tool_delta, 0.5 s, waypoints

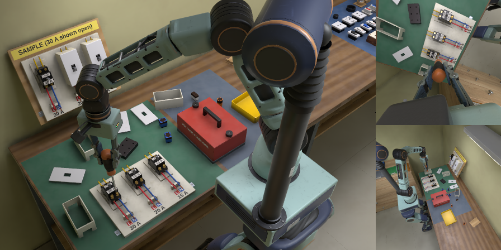R -220 894 744, 0 100 0, 96 0 -27, 32. Base. Camera 1920, 0 71 70, 100 -1 0

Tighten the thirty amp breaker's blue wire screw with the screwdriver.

R503506499499500366468
